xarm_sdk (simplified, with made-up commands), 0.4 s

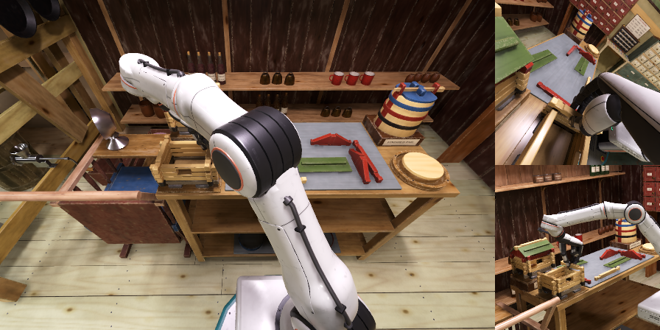R 555 284 148, 1 0 -100, 1 -100 0, 12, tips 21 50 176, 33 83 178, 8 84 178, -15 60 79, -31 59 72. Base. Camera 20 157 634, 67 -1 -74, -1 -100 0
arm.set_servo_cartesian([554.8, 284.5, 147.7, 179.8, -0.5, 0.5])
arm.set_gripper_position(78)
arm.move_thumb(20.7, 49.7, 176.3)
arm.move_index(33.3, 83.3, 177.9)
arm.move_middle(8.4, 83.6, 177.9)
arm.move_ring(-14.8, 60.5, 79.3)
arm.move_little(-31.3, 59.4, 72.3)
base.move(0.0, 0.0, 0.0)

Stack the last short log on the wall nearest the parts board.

arm.set_servo_cartesian([554.9, 284.4, 134.0, 179.7, -0.6, 0.5])
arm.set_gripper_position(3)
arm.move_thumb(22.3, 68.0, 170.3)
arm.move_index(31.7, 73.5, 174.8)
arm.move_middle(8.0, 74.7, 174.1)
arm.move_ring(-14.3, 60.3, 79.3)
arm.move_little(-30.1, 58.5, 72.9)
base.move(-0.1, 0.2, 0.0)
